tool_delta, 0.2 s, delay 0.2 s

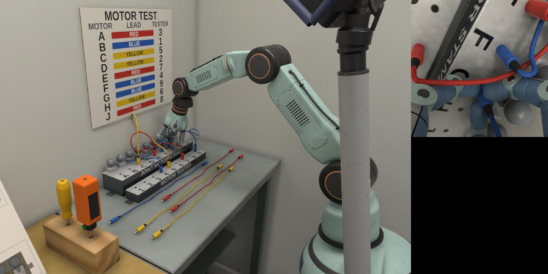R -125 508 1183, -25 96 15, -82 -29 50, 7, tips 0 -9 143, 12 6 133, -12 6 133. Base. Camera 587, 1 37 93, 100 -3 0

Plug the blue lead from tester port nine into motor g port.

R500497509506500500493t500504498i488496492m511496492 B500500500
